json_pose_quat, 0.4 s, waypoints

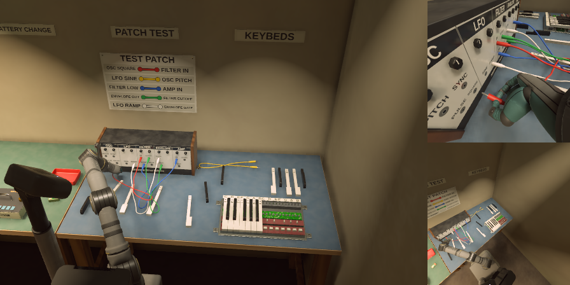R 617 194 45, 61 27 -74, 0 -94 -34, 0, tips 15 29 91, 16 45 91, 6 38 52. Base. Camera -794 -384 1244, 81 6 -58, 7 -100 0
{"arm": {"position": [0.617, 0.194, 0.045], "rotation": [0.163, -0.932, 0.057, -0.318], "gripper": 0.000, "thumb": [0.015, 0.029, 0.091], "index": [0.016, 0.045, 0.091], "middle": [0.006, 0.038, 0.052]}, "base": [0.000, 0.000, 0.000]}

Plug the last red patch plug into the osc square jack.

{"arm": {"position": [0.628, 0.195, 0.043], "rotation": [0.162, -0.942, 0.073, -0.285], "thumb": [0.018, 0.043, 0.083], "index": [0.019, 0.032, 0.082]}}
